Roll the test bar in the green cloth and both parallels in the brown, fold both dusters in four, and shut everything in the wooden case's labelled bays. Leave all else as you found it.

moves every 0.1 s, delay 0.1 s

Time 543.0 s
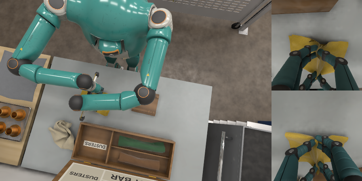C581 R437725286500600500596500472000t500489644i512504647m488503646e364664305 L430724263501600500404501528000t500510644i512495646m488496646e503656271

R500497500 L500496499
hold
R500500501
hold
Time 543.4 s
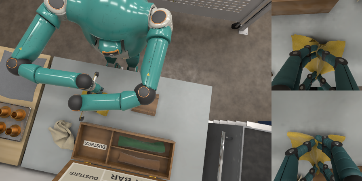C581 R437723286500600500596500472000t500489644i512504647m488503646e364663304 L430722263501600500404501528000t500510644i512495646m488496646e503655271

L500501500
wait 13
R500494500 L499494500
R500488500 L499488500
R500480500 L500480499
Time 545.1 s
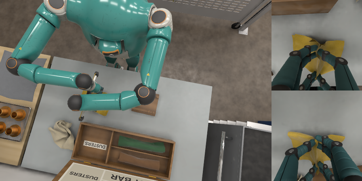C581 R437721286500600500596500472000t500489644i512504647m488503646e364662304 L430721263501600500404501528000t500510644i512495646m488496646e503654271

R500475499 L500475499
R500473499 L499472499500500501500
R500472500 L500472500500499501500
R500470500500499500500 L500470500500498500500
